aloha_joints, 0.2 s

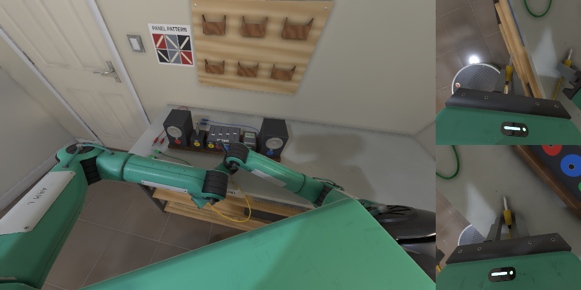R joints 24 36 -44 122 -144 91 26, 490 -149 15, 30 17 -94, 49 -87 -1, 31. L joints 75 6 -105 118 -122 100 145, 378 -32 51, 29 18 -94, 50 -87 -1, 14. Torso joints 646. Base. Camera 130 -23 635, 64 -18 -75, -28 -96 0
[1.309, 0.101, -1.825, 2.061, -2.125, 1.750, 2.532, 0.12, 0.417, 0.622, -0.773, 2.126, -2.521, 1.584, 0.454, 0.28, 0.646, 0.000, 0.000, 0.000]

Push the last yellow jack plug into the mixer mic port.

[1.309, 0.101, -1.825, 2.061, -2.125, 1.750, 2.532, 0.00, 0.418, 0.622, -0.772, 2.127, -2.518, 1.586, 0.454, 0.00, 0.646, 0.000, 0.000, 0.000]
